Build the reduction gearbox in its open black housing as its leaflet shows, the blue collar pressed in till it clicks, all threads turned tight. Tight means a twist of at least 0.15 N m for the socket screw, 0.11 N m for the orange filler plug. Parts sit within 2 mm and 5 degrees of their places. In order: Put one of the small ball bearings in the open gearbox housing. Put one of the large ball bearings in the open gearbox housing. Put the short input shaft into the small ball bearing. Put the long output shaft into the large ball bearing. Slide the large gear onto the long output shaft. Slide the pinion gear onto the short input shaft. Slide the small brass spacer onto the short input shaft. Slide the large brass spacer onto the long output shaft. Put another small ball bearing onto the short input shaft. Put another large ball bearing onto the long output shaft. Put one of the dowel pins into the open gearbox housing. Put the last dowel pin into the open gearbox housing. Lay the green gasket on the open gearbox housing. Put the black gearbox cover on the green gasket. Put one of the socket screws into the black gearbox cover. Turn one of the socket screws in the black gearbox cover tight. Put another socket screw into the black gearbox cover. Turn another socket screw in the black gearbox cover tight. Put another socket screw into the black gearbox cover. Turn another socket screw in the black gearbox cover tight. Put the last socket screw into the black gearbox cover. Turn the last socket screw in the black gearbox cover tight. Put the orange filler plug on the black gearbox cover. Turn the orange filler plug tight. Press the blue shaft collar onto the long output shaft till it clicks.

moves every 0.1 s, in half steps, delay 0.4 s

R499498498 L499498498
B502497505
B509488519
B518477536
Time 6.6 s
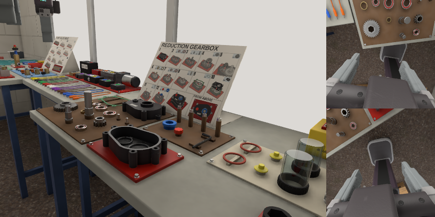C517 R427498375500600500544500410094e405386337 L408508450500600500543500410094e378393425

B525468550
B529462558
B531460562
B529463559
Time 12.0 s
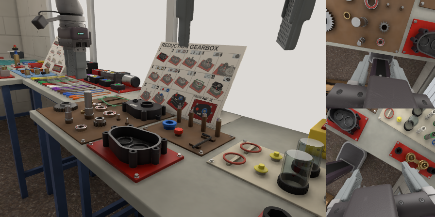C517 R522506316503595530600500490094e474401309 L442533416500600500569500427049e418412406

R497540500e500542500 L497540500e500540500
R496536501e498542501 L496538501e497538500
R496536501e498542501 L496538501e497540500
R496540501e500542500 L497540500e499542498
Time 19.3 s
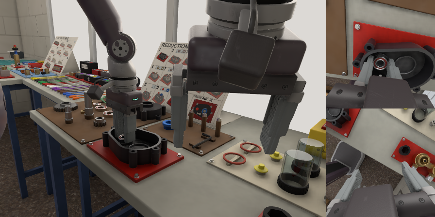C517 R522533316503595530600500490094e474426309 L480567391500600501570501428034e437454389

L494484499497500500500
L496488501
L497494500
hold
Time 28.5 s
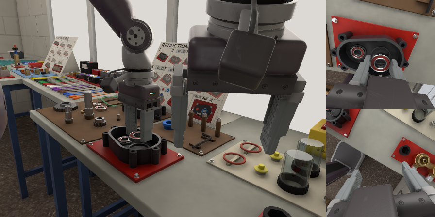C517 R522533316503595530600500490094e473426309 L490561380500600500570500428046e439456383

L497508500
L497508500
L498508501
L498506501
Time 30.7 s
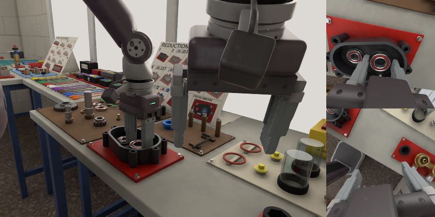C517 R522533316503595530600500490094e473426309 L490565380500600500570500428052e440458383

hold
hold
hold
hold
L496506501
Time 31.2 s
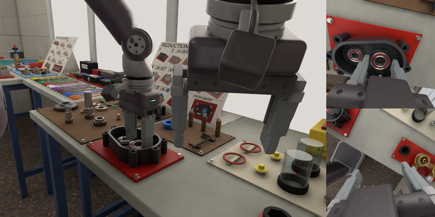C517 R522533316503595530600500490094e473426309 L490564380500600500570501428027e440458382

L496512501
L496514501
L496522501
L494526502
L494532502
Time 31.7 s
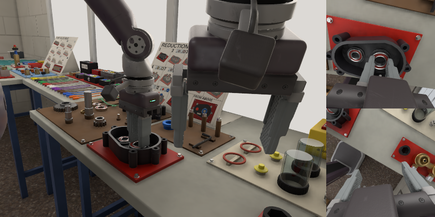C517 R522533316503595530600500490094e473426309 L490565380500600500570501428028e440459383

hold
L494528502
hold
hold
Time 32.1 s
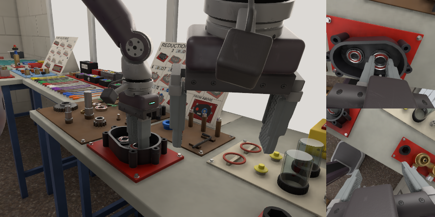C517 R522532316503595530600500490094e474426309 L490566380501600501570500428028e441460383

L496512501
L497498502
L495484503
L489468508
L469462522
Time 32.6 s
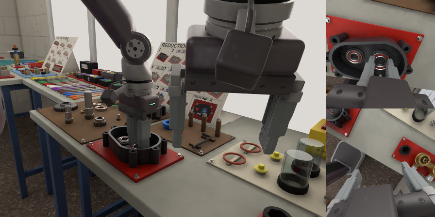C517 R522533316503595530600500490094e474426309 L490566380500600500570500428028e441460383

L448464537500500500503
L434472552
L422480563
L414484566
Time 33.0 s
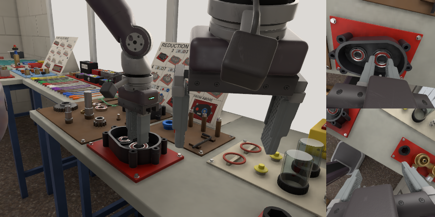C517 R522533316503595530600500490094e473426309 L487561383500600500570500428028e438454384

L411484568
L414484569
L414484569
Re500502500 L413484567e457466540
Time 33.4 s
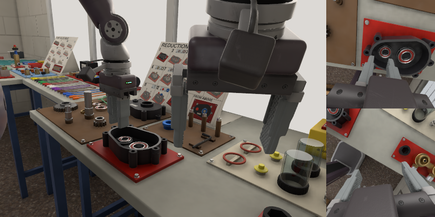C517 R522533316503595530600500490094e473426309 L471556395500600500570500428031e428443391

L413484567
L414484569
L415484567
L422486560
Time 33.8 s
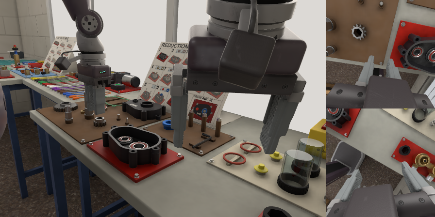C517 R522533316503595530600500490094e473426309 L453553410500600500569500428031e418435400

L433488550
L450490540
L467494526
L482496513
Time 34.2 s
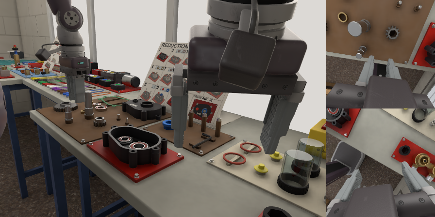C517 R522533316503595530600500490094e474426309 L435550424501600500570499428031e407430408

hold
hold
L498500501
hold
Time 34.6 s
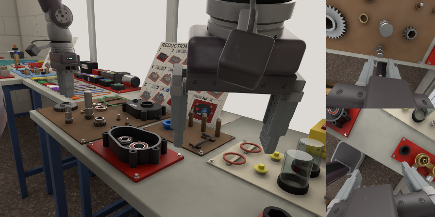C517 R522533316503595530600500490094e473426309 L428548430500600500569500428031e402429410

hold
L497514500
L499530498
L499542498
L499546498
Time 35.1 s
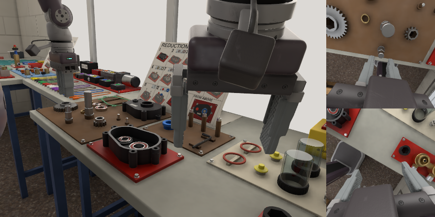C517 R522533316503595530600500490094e473426309 L428548430500600500570500428031e402429411

L499542498
L498532501
L497516500
L497504500
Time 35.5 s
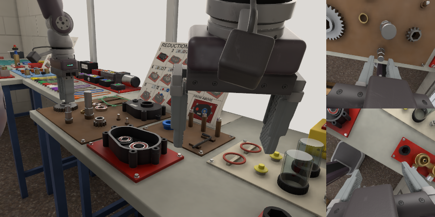C517 R522533316503595530600500490094e473426309 L428556430500600500570500428031e408435414

L497498500
L497498500500500500469
hold
hold
